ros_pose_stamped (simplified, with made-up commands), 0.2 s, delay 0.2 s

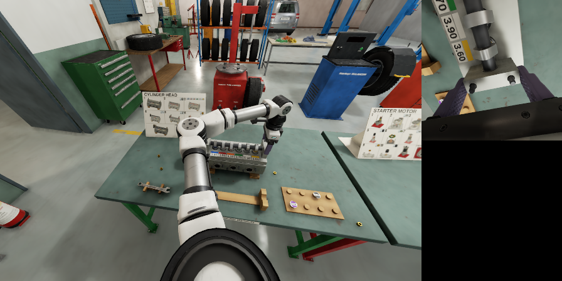R 772 -190 971, 0 -1 -100, 100 0 0, 80. Base. Camera 251 12 1475, 71 10 -69, 14 -99 0
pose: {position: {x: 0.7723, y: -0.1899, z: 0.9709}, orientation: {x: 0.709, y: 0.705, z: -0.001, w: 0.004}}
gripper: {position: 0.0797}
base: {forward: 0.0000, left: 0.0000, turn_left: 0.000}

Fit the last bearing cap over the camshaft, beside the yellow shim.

pose: {position: {x: 0.7721, y: -0.1899, z: 0.9700}, orientation: {x: 0.709, y: 0.705, z: 0.001, w: 0.004}}
gripper: {position: 0.0937}
